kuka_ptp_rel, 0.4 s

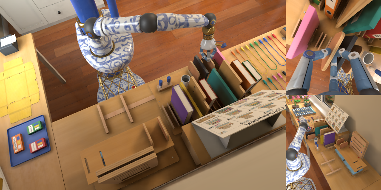R joints -47 69 46 54 113 -71 1, 406 567 123, 35 1 -94, 2 -100 0, 3, tips 0 -14 145, 5 5 143, -6 5 142. Torso joints 520. Base. Camera 926 3 1129, -42 9 -90, 39 92 -9

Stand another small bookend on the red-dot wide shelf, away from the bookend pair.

PTP_REL {A1 -0.27, A2 -4.43, A3 2.22, A4 -3.02, A5 2.31, A6 -6.01, A7 -3.79}
GRIP(5.5)
SET_thumb({thumb_x 0.0, thumb_y 1.0, thumb_z -1.6})
SET_index({index_x 1.0, index_y -0.2, index_z 0.0})
SET_middle({middle_x -1.1, middle_y -1.2, middle_z 0.0})
